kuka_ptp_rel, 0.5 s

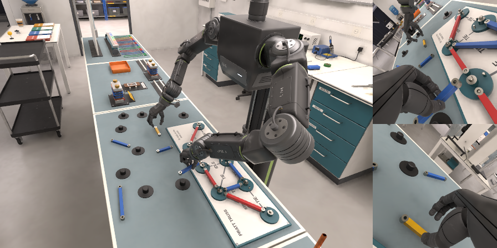R joints 12 62 -60 118 2 -52 74, 381 -247 52, 0 0 -100, 100 2 0, 31, tips 13 18 105, 20 61 105, 5 61 105, -9 34 56, -18 33 50. L joints 64 54 -114 114 60 -22 -10, 338 121 68, -1 1 -100, -19 98 1, 6, tips 13 -31 105, 18 -51 106, 4 -50 106, -8 -34 56, -18 -33 50. Torso joints 903. Base. Camera 639 757 737, -33 -77 -55, -93 37 3

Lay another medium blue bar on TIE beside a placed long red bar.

R: PTP_REL {A1 0.10, A2 -0.08, A3 -0.01, A4 -0.15, A5 0.14, A6 0.05, A7 -0.11}
R: GRIP(30.9)
L: PTP_REL {A1 -25.31, A2 14.19, A3 18.05, A4 10.36, A5 -35.14, A6 -3.75, A7 34.52}
L: GRIP(0.0)
